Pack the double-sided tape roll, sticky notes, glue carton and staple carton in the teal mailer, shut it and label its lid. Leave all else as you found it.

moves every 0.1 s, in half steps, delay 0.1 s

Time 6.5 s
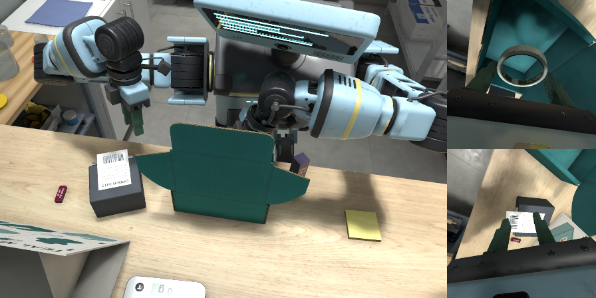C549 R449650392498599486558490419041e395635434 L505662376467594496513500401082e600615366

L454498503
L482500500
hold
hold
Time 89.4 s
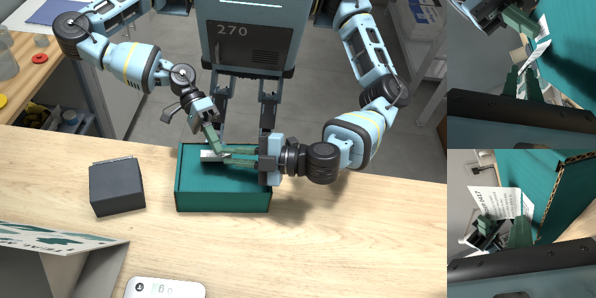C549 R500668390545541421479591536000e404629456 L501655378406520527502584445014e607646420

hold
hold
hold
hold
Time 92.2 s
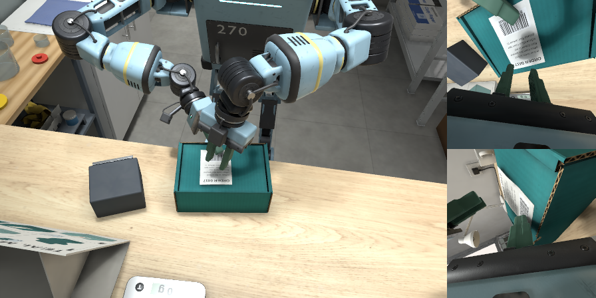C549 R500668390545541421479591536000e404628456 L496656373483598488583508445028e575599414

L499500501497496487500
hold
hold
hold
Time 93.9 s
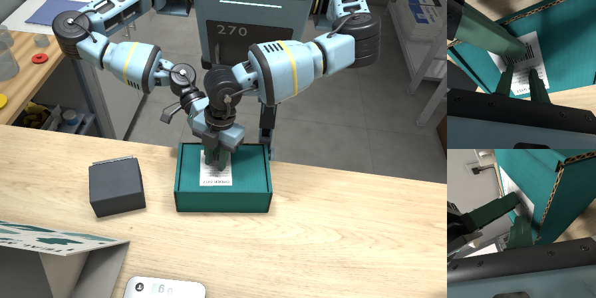C549 R500668390545541421479591536000e404628456 L496669381494599485585497447028e572602414

L500502470
L500502470
L502502472
L500502473
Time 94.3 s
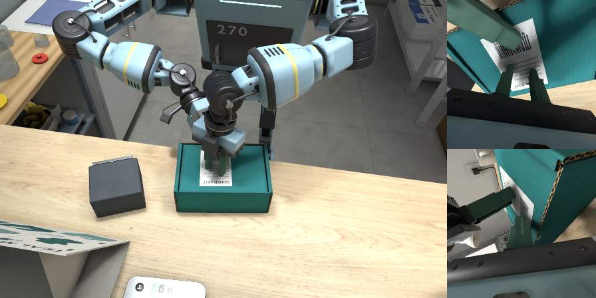C549 R500668390545541421479591536000e404628456 L496669377494599486585497447028e571603414

L500502470
R500508503 L500502473
L500502484
hold
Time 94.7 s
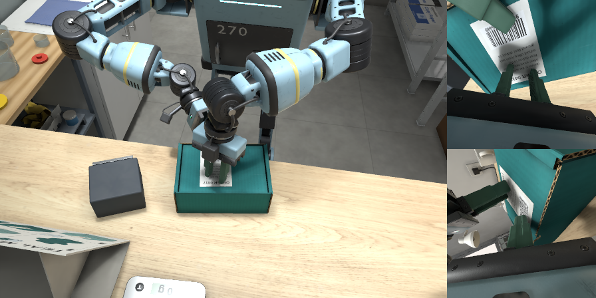C549 R500668390545541421479591536000e404628456 L496669372494599486585498447028e569605414

hold
L500504497
hold
hold
L499506499
L499508499
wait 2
R500482506 L500480500e497480503
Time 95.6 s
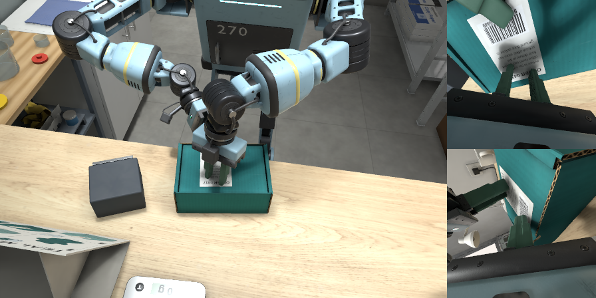C549 R500668390545541421479591535000e404628456 L496669371494599485585498447028e568605414

R492456509 L503452500501500499532
R467436514 L518426505500500500500
R438440520500500500540 L542428511
R417442518500500500540 L560432514
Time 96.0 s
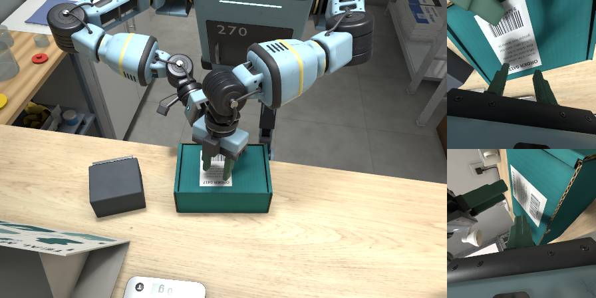C549 R497661391545542421479591537000e401622459 L498660371494599486585497447051e570600415

R407448513500500500540 L573442516
R402452510500500500540e445452594 L578446516e583460506
R403456508500500500531 L577450517e579462510
R415460506 L564456515
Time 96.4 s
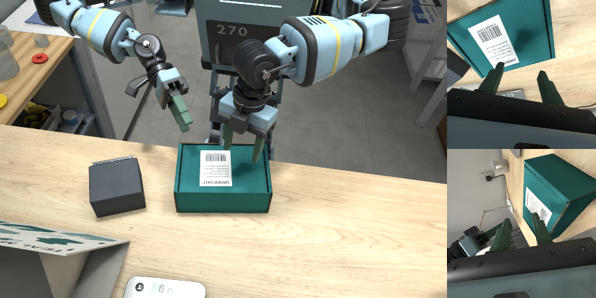C549 R478649395545542421479591536043e388612477 L512647374494599485585497447060e586591415

R436470503 L546466510
R463490501 L525488504
R487496498 L508496501
hold
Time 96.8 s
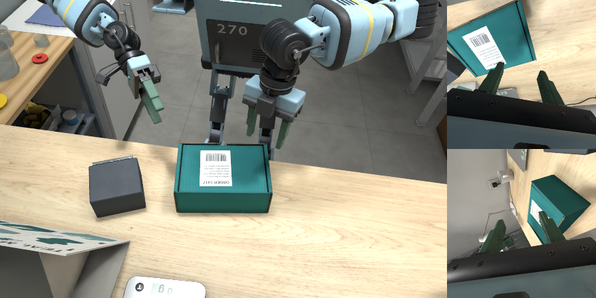C549 R464643396545542421480591536060e383607490 L523640376494599485585497447060e597587417

hold
hold
hold
hold
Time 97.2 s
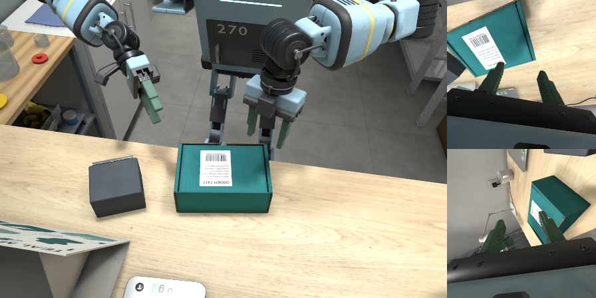C549 R464643395545542421479591536060e383607490 L523640376494599486585497447060e597587417

hold
hold
hold
hold
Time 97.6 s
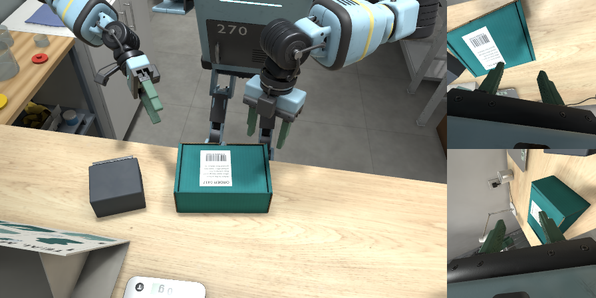C549 R464643395545542421479591536060e383607490 L523640376494599486585497447060e597587417

done
